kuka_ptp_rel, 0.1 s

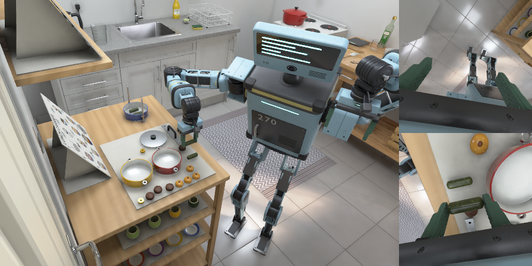R joints 90 75 -67 132 -93 94 -11, 359 -327 98, 1 1 -100, 92 -39 0, 58. L joints 18 140 40 105 147 -97 41, 341 266 435, 0 0 -100, 0 -100 0, 110. Torso joints 440. Base. Camera 1240 226 970, -69 -39 -62, -53 84 6

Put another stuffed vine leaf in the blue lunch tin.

R: PTP_REL {A1 0.23, A2 3.96, A3 1.30, A4 -0.55, A5 2.17, A6 -0.16, A7 -4.30}
R: GRIP(56.9)
